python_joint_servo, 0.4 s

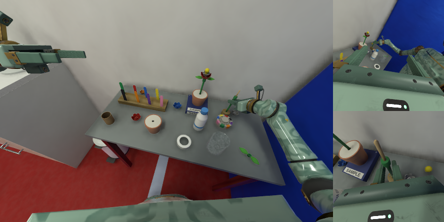R joints 15 41 0 92 -140 53 -28, 579 -420 120, 82 18 -55, 20 -98 -1, 20. L joints 52 59 -22 94 -61 89 -66, 462 247 447, 5 -100 -7, -94 -7 33, 110. Torso joints 373. Base. Camera 131 -4 584, 65 -4 -76, -6 -100 0
right.servo_j([0.257, 0.707, -0.001, 1.605, -2.448, 0.916, -0.493])
right.gripper.move(0.020)
left.servo_j([0.905, 1.024, -0.378, 1.643, -1.069, 1.555, -1.149])
left.gripper.move(0.110)
torso.move(0.373)
base.move(0.000, 0.000, 0.000)

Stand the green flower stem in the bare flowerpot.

right.servo_j([0.257, 0.715, 0.001, 1.619, -2.453, 0.929, -0.483])
right.gripper.move(0.008)
